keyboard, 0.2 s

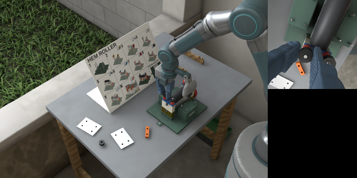R 121 1037 971, 1 100 1, 76 0 -65, 23. Base. Camera 1189, -2 72 70, 100 3 0

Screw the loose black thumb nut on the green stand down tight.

> a4 f1 s3 e25 x23
